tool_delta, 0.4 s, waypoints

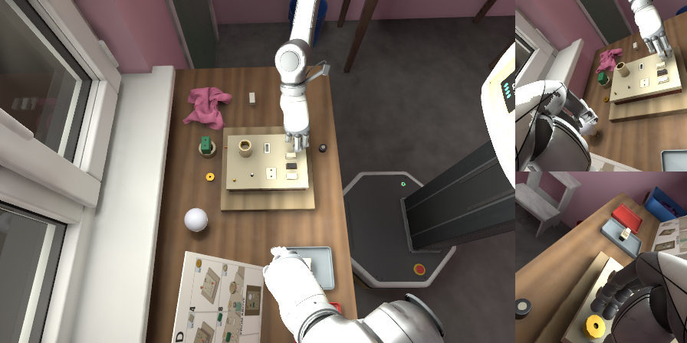R 94 784 420, 1 100 1, 7 1 -100, 34, tips 15 26 134, 26 76 135, 7 77 135, -11 44 67. L 47 582 23, 0 100 0, 51 -1 -86, 73, tips 9 10 133, 16 -111 135, 7 -47 80, -11 -43 71. Base. Camera 871, -3 93 37, 100 3 0

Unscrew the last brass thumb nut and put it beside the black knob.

R501501501499500590499t500500500i500499500m500499500r500500504 L500500500500500500499t500499500i500498500m500500500r500500500 B500500500
